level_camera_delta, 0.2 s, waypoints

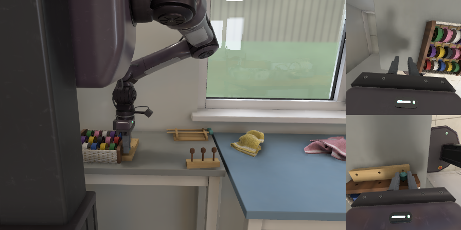R -170 369 845, 0 100 0, -2 0 -100, 20. L -482 265 922, 0 100 0, 100 0 -1, 24. Camera 411, 0 27 96, 100 -1 0

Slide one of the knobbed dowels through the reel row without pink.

R494500501500500500480 L500500500
